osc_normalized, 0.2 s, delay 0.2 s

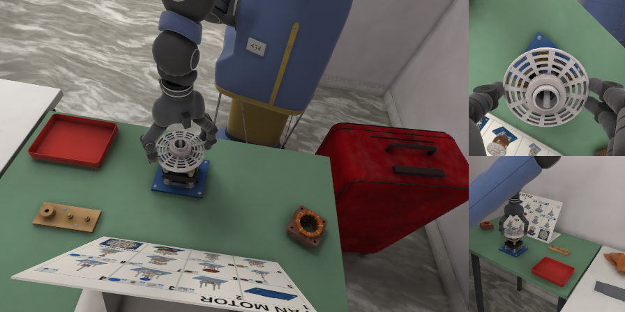R 614 -122 133, 0 1 -100, -71 70 1, 114, tips 0 -70 177, 15 65 178, -15 66 178. Base. Camera 1002 61 688, -60 -7 -80, -29 95 13

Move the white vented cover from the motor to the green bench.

[0.027, 0.075, 0.142, 0.004, 0.012, 0.000, -0.30, 0.000, 0.000, 0.000, 0.000, 0.000, 0.000, 0.000, 0.000, 0.000, 0.000, 0.000, 0.000]
